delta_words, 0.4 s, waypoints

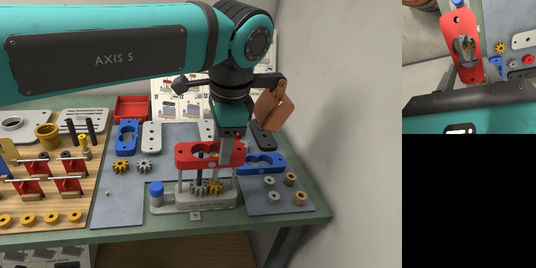R 59 345 389, 0 100 0, -13 0 99, 56. Camera 512, 3 63 78, 100 -5 0

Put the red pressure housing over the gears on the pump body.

R down 58 away 1 tipaway 0 close 11
